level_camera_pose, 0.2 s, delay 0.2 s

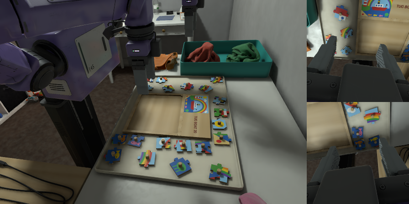R -44 264 463, 0 100 0, -21 0 -98, 73. L 122 223 760, 0 100 0, -31 0 -95, 73. Base. Camera 534, -6 58 81, 100 10 0
R489566366500600500479500402073 L530556440500600500469500405073 B500500500

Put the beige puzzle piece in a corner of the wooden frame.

R511582366500600500514500401041 L538569429500600500466500406041
